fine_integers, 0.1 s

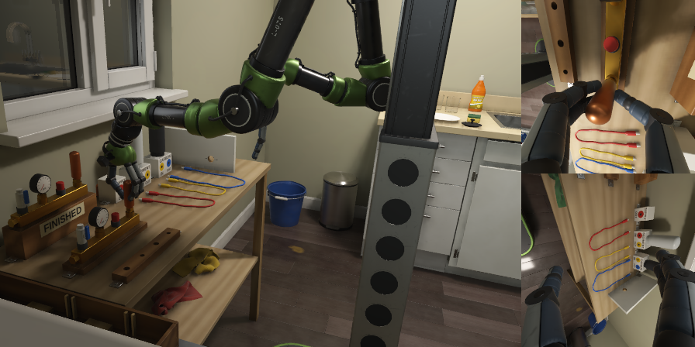R 351 -108 1048, 61 1 -79, 79 0 61, 126, tips 0 -75 146, 12 74 147, -12 74 147. L 578 128 912, -17 2 -99, 98 -5 -17, 16, tips 0 15 143, 12 -17 146, -12 -17 145. Base. Camera -87 1045 1377, 28 -90 -34, -95 -32 5
35064,-10776,104806,18482,18479,6302,12610,0,-7487,14558,1151,7368,14672,-1151,7368,14672,57792,12774,91219,-21839,-20639,1656,1578,0,1549,14334,1152,-1736,14563,-1151,-1743,14517,0,0,0

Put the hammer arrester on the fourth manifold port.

35142,-10744,104779,18480,18483,6292,12610,0,-7483,14560,1152,7360,14675,-1151,7360,14675,57878,12844,90864,-21746,-20733,1672,244,0,1649,14334,1151,-1636,14563,-1151,-1643,14517,5,5,1
